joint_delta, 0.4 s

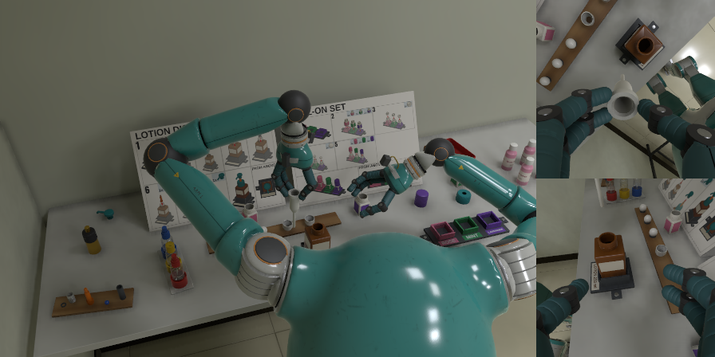R joints 70 54 -29 116 -74 68 -124, 423 -8 170, -12 82 -56, 99 16 1, 73, tips 0 -46 145, 12 45 147, -12 44 147. L joints 118 74 -53 125 122 -104 140, 352 165 267, -1 -1 -100, -57 -82 2, 23, tips 0 20 146, 12 -21 147, -12 -20 147. Torso joints 405. Base. Camera -577 200 1058, 78 2 -63, 1 -100 -3

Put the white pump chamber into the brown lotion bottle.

R501500500501500500501501t500500500i500500500m500500500 L550389437445464532514485t500491497i500508498m500507498 B500500500
